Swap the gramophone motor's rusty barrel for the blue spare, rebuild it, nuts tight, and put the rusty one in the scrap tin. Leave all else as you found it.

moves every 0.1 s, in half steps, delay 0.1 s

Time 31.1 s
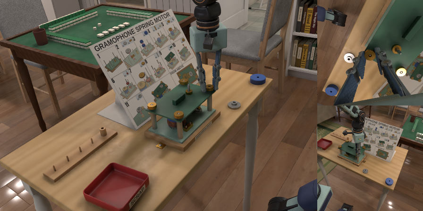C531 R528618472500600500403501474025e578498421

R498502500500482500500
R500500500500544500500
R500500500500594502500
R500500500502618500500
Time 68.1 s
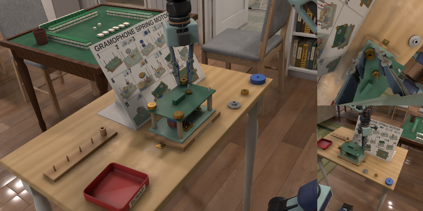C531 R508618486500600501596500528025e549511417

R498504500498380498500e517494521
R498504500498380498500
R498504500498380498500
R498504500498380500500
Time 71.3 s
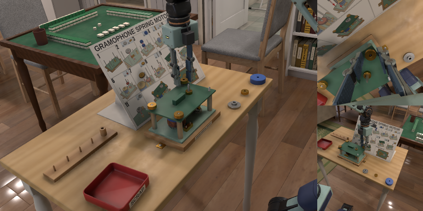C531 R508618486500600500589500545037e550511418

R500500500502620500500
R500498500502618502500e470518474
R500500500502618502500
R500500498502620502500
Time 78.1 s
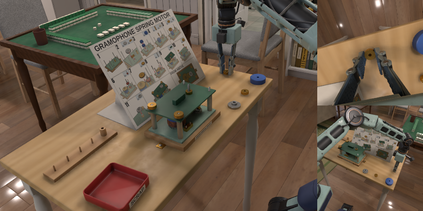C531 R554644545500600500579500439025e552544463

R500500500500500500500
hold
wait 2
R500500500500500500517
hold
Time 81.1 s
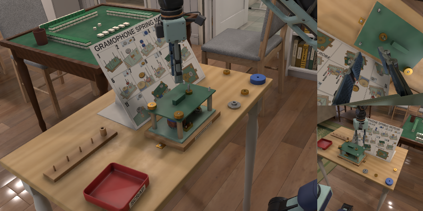C531 R501611477500600501513501401042e538519401

R432494416500526502500
R434500416500526502500
R443512426498526500500
R454522441498524500500
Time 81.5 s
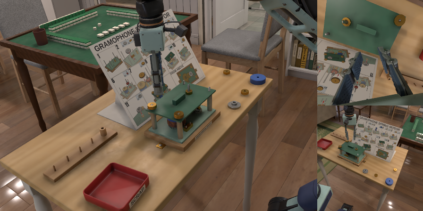C531 R487610458500600501493501400042e537521389

R472524468500518502500
R489520487500514502500
hold
R500504500
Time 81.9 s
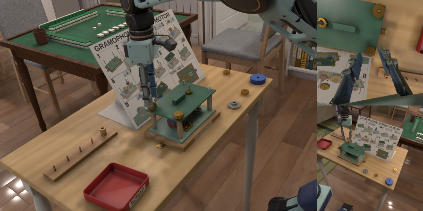C531 R483615452500600500480500402042e534524383

hold
hold
R502504500
R502508498
R502512498
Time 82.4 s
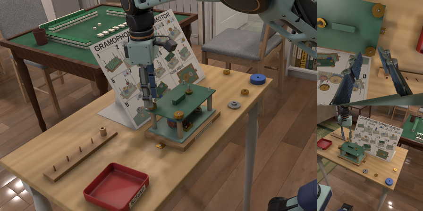C531 R483615452500600500480500402042e534524384

R500516500
R500518502
R500516500
R500508500
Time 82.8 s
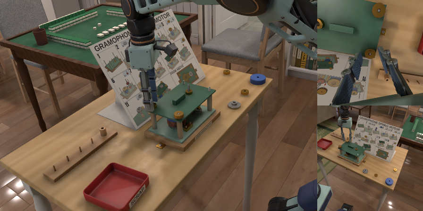C531 R483618452500600500480500402042e533525384

R500502500
hold
hold
R500500500500500500474
hold
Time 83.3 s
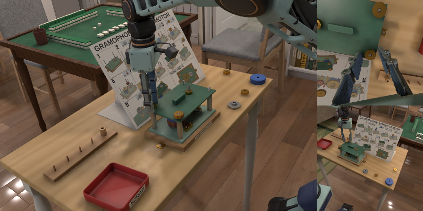C531 R483619452500600500480500402042e533526383

hold
hold
hold
hold
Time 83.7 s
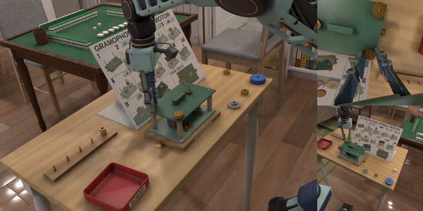C531 R483619452500600500480500402026e533526383

hold
hold
R500500500500450498500e505492508
R500500500500400498500
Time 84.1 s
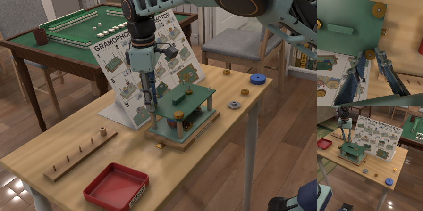C531 R483619452500600500484500401026e533526383

R500500502500380498500
R500502502498380498500e518474529
R500502502498382498500
R500502502498382498500
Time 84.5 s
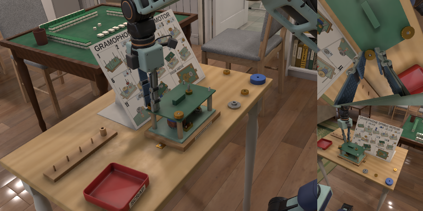C531 R483619452500600500566500425026e537520388

R500502502498380498500
R500502502498380498500
R500502502498382498500e514488529
R498502502500382496500
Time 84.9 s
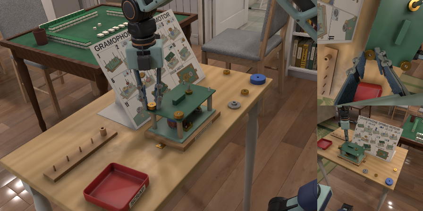C531 R483619452499600500600501505025e541515396

R498502502500380496500
R498504502500380498500
R498504502498380498500
R498504500498380498500
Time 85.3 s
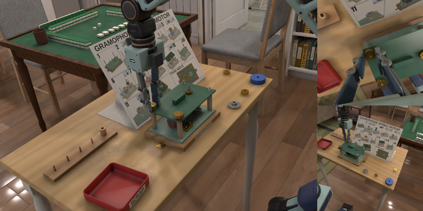C531 R483619452500600500558500582025e545512402

R498504500498382500500e512492523
R498504500498380500500
R498504500498380498500
R498504500498382498500
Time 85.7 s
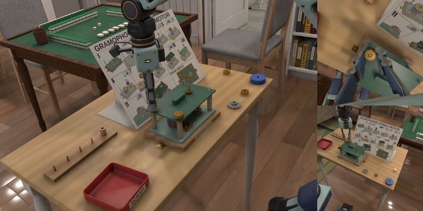C531 R483619452500600500473500596025e548510408

R498504500498380500500
R498504500498380500500
R498504498498380498500
R498506498498378498500e508500524
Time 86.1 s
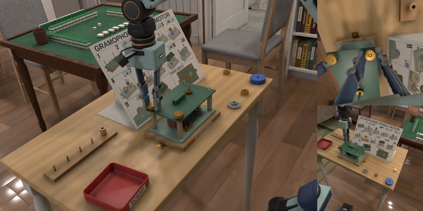C531 R483619452500600501408499539025e551509414

R498506498498380498500
R498506498498380498500
R498506498498382498500
R498506498498388498511
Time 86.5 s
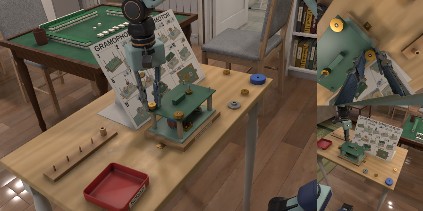C531 R483619452500600501412500452025e553508419

R498506498498428500500
R498506498498480500500
R502500500500544500500
R502500500500596500500e488500473
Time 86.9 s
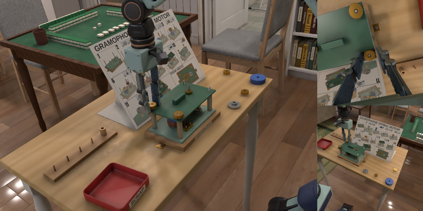C531 R483619452500600500436500423037e555509423

R500500500502616500500
R500500500502620500500
R500500502502620502500
R500500500500620502500
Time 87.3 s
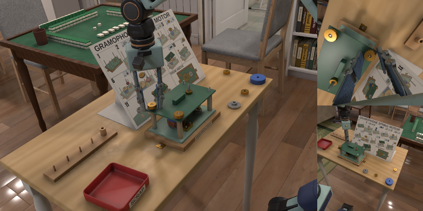C531 R483619452500600500400500498037e552509417

R500500500500620500500
R500500500502620500500
R500500500502618500500
R500500500502620502500e484506469
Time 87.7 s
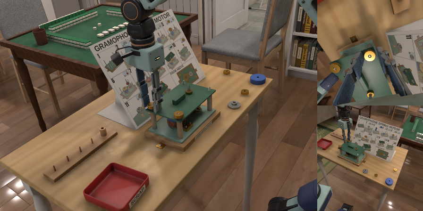C531 R483619452500600500436500577037e550509413

R500500500500622502500
R500500498500622502500
R502500502500620500500
R500500500502618500500
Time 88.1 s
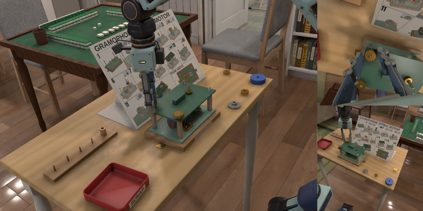C531 R483619452500600500522500598037e547511406

R500498500502618502500e482512465
R500498500500618502500
R500500500500618502500
R498500500502620500500
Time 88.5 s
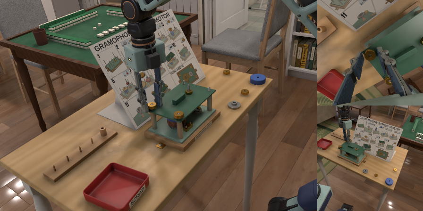C531 R483619452500600500590500545037e544513400

R500500500502620500500
R500500500502620502500
R502500500500620502500e480522467
R500500500500620502500
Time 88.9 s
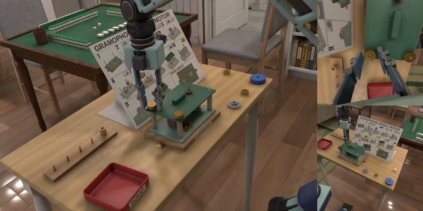C531 R483619452500600500590500457037e540517394

R498500500502620502500
R500500500502612502481
R500500500500570502500
R500500500500518500500
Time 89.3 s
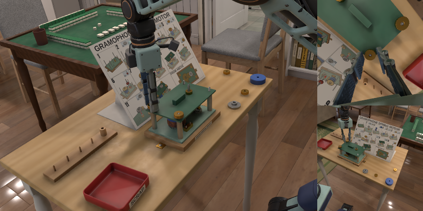C531 R483619452500600500530500404030e536522387

R500500502500456498500
R500500502500406498500e513482521
R500500502500384498500
R500500502498378498500
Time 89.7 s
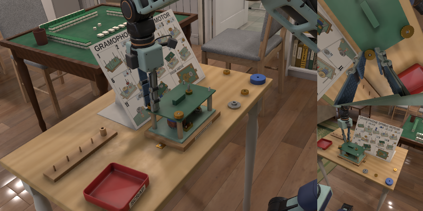C531 R483619451500600500565500424026e537520389

R500502502498378498500
R500502502498378498500e516482531
R500502502498378498500
R500502502498380498500
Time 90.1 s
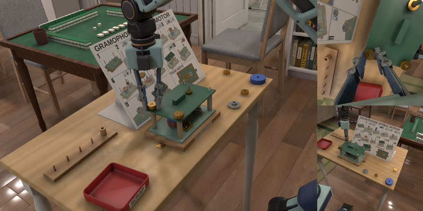C531 R483619451500600500600500504026e541515395

R498502502500378498500
R498502502500378498500
R498502502500378498500e512492527
R498502502498378498500
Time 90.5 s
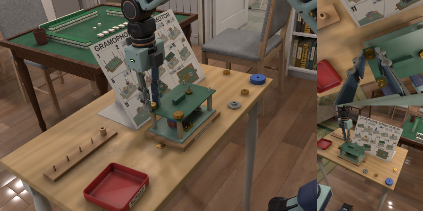C531 R483619452500600500559500581025e545512402

R498504500498378498500
R498504500498378500500
R498504500498378500500
R498504500498380500500e510496523
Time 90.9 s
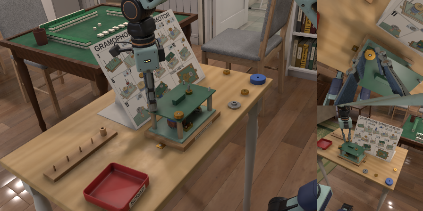C531 R483619452500600500473500596025e548510408

R498504500498380498500
R498504498498380498500
R498504498498376498500
R498504498498378500500
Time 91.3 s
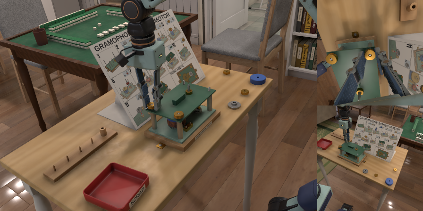C531 R483619452500600500408500539025e551509413

R498504498498380500500
R498504498498378498500
R498504496498378498500e507502522
R500504496498386500511
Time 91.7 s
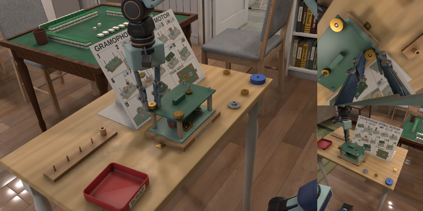C531 R483618452500600500412501452025e553509420

R500504498498428500500
R498502500500472500500
R498500500500494500500
R500500498
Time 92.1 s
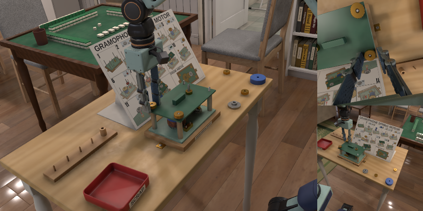C531 R483619452500600500441500419037e555509422

hold
hold
R500500500500550500500
R500500500500600502500
R500500500502620502500
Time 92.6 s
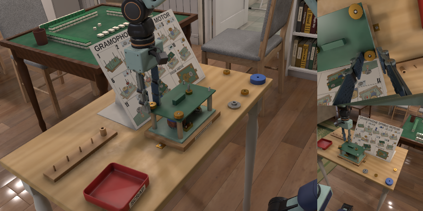C531 R483619452500600500430500428037e554509422

R500498500502622500500
R500500500500620500500
R500500500500620502500e486502471
R500500500502620502500
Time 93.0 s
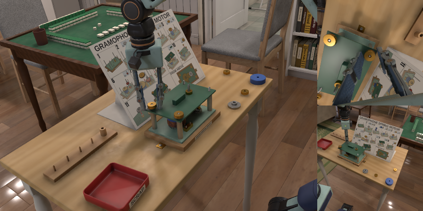C531 R483619452500600500400500510037e552509417

R500500500502618500500
R500500502500618500500
R500500500500620502500
R500500498502620500500
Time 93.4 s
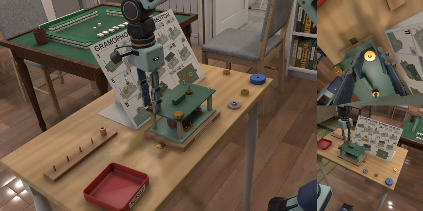C531 R483619452500600500446500584037e549509411

R500500500500618500500e482510469
R500500500500620502500
R500500500502620502500
R500498500502618500500
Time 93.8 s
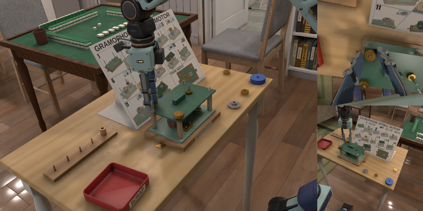C531 R483619452500600500532500595037e546511405

R500498500500620500500
R500500500500620502500
R500500502502620502500e482516465
R500500500502618502500
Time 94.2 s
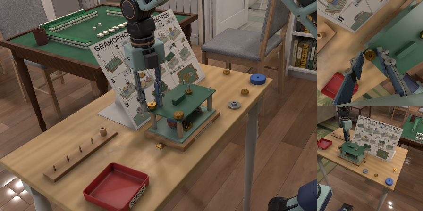C531 R483619452500600500594500534037e543513399

R500500500502620502500
R502500500500620502500
R500500500500618502500
R500500500500618500500e476530468
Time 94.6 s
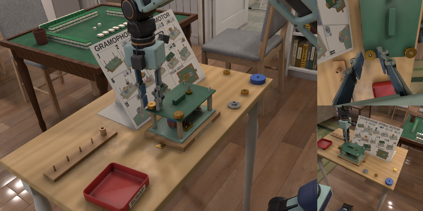C531 R483619452500600500585500447037e539517392

R500500500500612500481
R498500500502572502500
R500500500502520500500
R500500500500454498500
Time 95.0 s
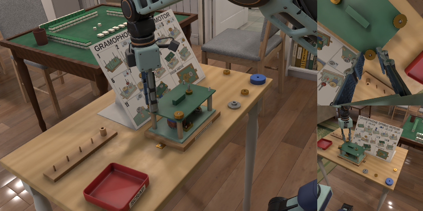C531 R483619452500600500526500404029e535522386

R500500502498404498500
R500500502498384500500
R500502502498380498500e520478529
R500502502500378498500
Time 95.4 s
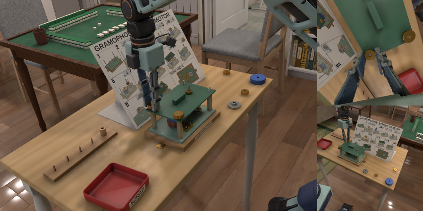C531 R483619452500600500574500432026e538518391

R500502502498380498500
R500502502498380498500
R498502502498382498500e514486529
R498502502500380498500
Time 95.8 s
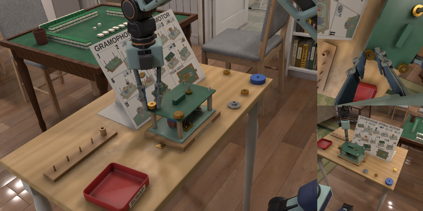C531 R483619452500600500599500516026e542514397

R498502502500380498500
R498502502500380498500
R498504500500380498500
R498504500500380498500e512494525
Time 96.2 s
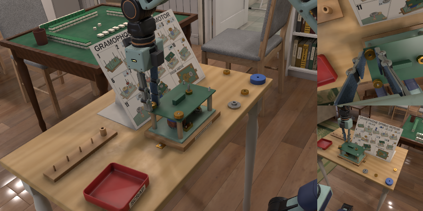C531 R483619452500600500549500587026e546511404

R498504500498380498500
R498504500498380498500
R498504500498378500500
R498504500498380500500e510496523
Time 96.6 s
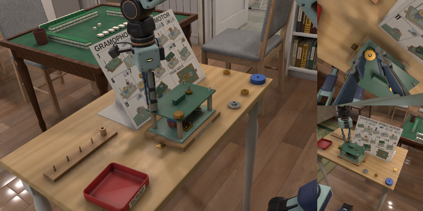C531 R483618452500600501462500592026e549510410

R498504500498380498500
R498504498498382498500
R498504498498380498500
R498504498498378498500
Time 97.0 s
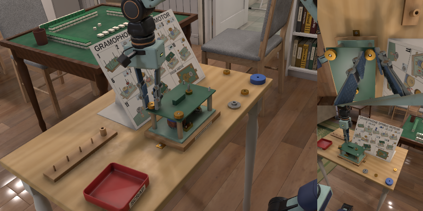C531 R483618452500600501404500528026e552509415

R498504498498380498500
R498504498498382500500e509502521
R498504498498388500511
R498504498498428500500
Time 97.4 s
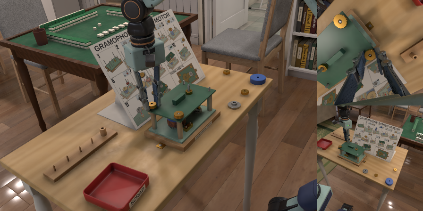C531 R483618452500600501418500443025e554509420

R500504498498480500500
R502502500500544500500
R500500500500594500500
R498500500500616500500
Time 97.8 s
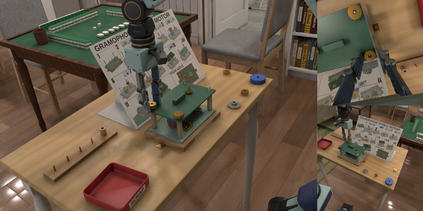C531 R483619452500600500430500429037e554509421

R500500500502622502500
R502500500502620502500
R500498500500620500500e486502471
R500498500500620500500
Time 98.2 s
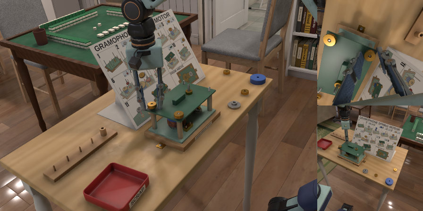C531 R483619452500600500400500510037e552509417

R500500498502620500500
R502500500502618500500
R500500500500620502500
R500500500500620502500
